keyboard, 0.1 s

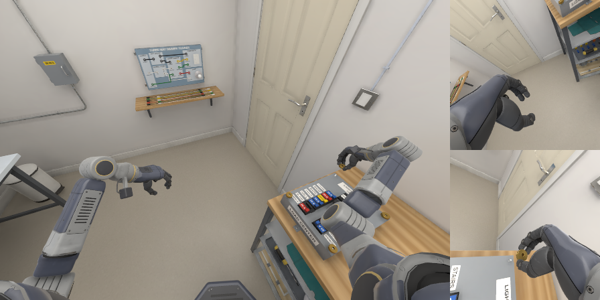R 549 528 459, 0 100 0, 13 0 99, 17, tips 15 31 124, 25 63 126, 6 62 126, -10 43 56, -22 42 51. L -262 532 339, 0 100 0, -75 0 -66, 35, tips 15 -22 125, 24 -72 125, 6 -72 125, -10 -41 66, -21 -39 59. Base. Head -3 43. Camera 672, 0 68 73, 100 0 0

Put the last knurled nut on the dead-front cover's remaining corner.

R> w1 x15 L> w1
